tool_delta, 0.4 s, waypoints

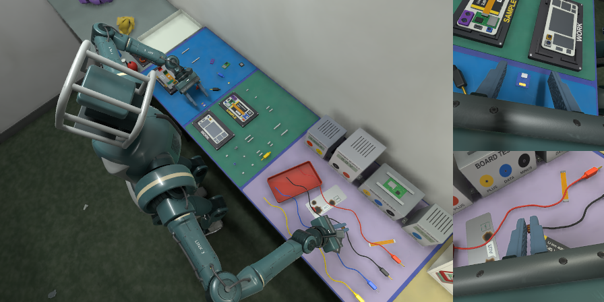R 292 1037 140, 78 57 26, 33 -1 -94, 7. L -261 1065 759, 53 64 -56, -73 0 -68, 63. Base. Camera 1110, -11 91 41, 99 12 0

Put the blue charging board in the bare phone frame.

R481368448544500470497 L492499502500499500500 B500500500
